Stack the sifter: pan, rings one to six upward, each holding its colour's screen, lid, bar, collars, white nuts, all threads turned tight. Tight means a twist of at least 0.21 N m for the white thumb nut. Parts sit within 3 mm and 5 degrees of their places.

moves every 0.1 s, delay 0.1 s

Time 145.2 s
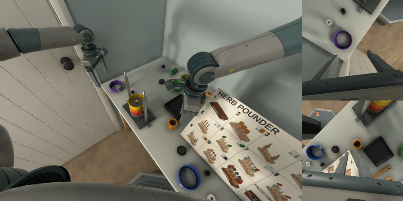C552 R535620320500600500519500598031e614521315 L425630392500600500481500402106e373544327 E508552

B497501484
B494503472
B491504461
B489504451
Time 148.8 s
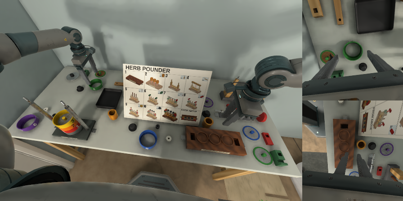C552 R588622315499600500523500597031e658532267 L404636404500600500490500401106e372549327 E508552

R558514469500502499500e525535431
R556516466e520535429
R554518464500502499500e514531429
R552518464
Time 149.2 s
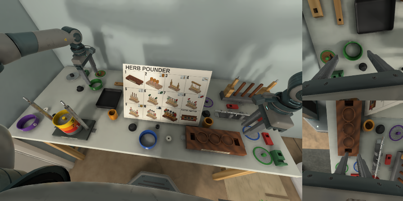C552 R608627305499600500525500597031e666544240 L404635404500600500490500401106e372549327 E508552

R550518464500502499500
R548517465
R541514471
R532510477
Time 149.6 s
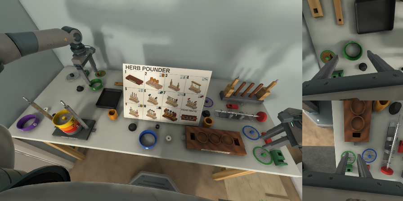C552 R626634292499600500527500596031e666554216 L404635404500600500490500401106e372549327 E508552

R518505487
R508502493
hold
R500499499500501500500
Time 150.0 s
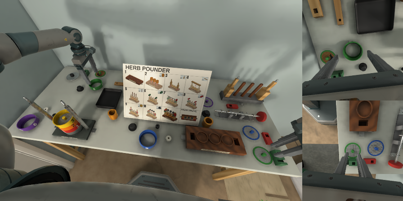C552 R632636288500600500527500596031e665556210 L404635405500600500490500401106e372549328 E508552

hold
hold
hold
hold
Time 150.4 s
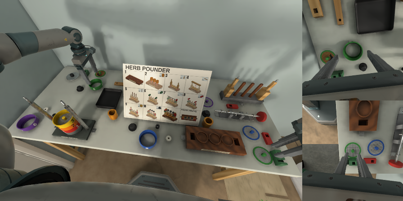C552 R633636288500600500527500596031e665556210 L404635405500600500490500401106e372549327 E508552

R498499500
L499499500
hold
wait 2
R501514500 L500513498
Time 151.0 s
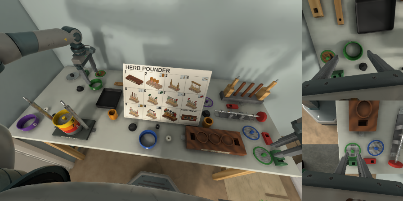C552 R632636288500600500527500596031e665556210 L404635405500600500490500401106e372549327 E508552

R502528500 L499527497
R502539500 L499537497
R501539500 L499537499
R500532499 L500530499
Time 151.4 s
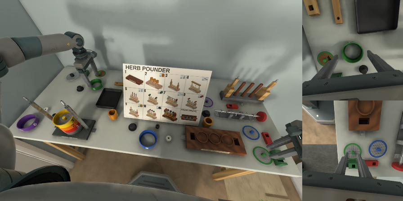C552 R633646288500600500527500596031e666555214 L404645404500600500490500401106e373554328 E508552

R500523498 L499522499
R500512499 L499511498
R499505499500500500500
L500500499
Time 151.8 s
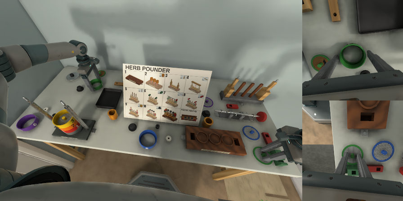C552 R633654288500600500527500596031e666555216 L404652404500600500490500401106e374557329 E508552

R500499499500500500479 L500499499500500500479
hold
L500499499
hold
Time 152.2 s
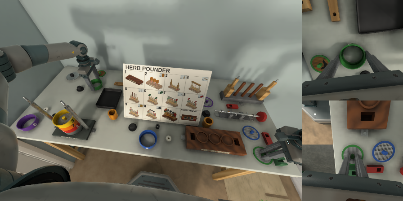C552 R633654288500600500527500596014e666555216 L404652404500600500490500401089e374557329 E508552

hold
R500499499500500500495 L500499499500500500494
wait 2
R499484499500500499500 L499485499e501490502
R498467500 L499470499500500499500
R493450504 L499453495
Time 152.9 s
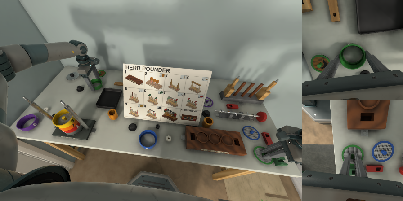C552 R633649288500600500527500596014e666555214 L404648404500600500489500401089e374554328 E508552

R487444510 L498446486
R475446519 L498446474
R465453528 L497453463
R456463534 L496463453
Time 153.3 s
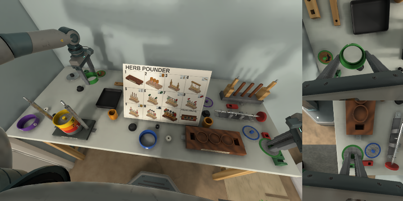C552 R626631295500600500527500596014e667552221 L403630397500600501490501401089e366546322 E508552

R452471538 L495472446
R448477538 L495478441
R446481536 L495481438e471495461
R442487532 L495483437
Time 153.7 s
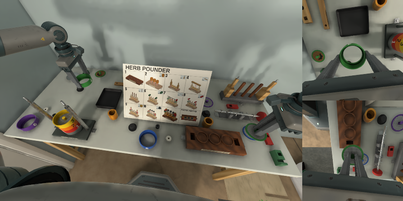C552 R608622308501600500527500596014e665543246 L402621377500600501490501401089e354544307 E508552

R439493527 L495484437
R436500520 L495485437
R435506514 L495486438
R434511507 L495488437
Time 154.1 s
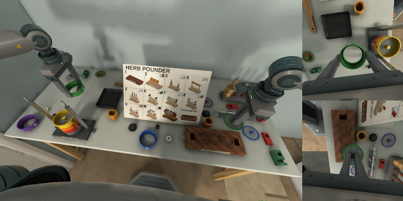C552 R586621316501600500527500596014e657538273 L400616356500600501490501401089e344545290 E508552

R435515503e461500566 L494490437
R437516501e457502563 L494493438
R441516499e455504558 L494495442499499500500
R450513499 L495497450
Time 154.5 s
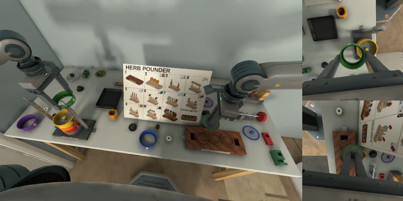C552 R564627318501600500527500596014e642538296 L398613335500600501490501401089e338548273 E508552

R461510499 L496498461
R477506500 L498499476
L501499488
L502499496499500500500
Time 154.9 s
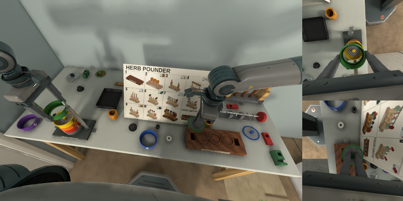C552 R553630318501600500527500596014e634540305 L397613325500600500490500400089e336551265 E508552

hold
hold
hold
L500499499
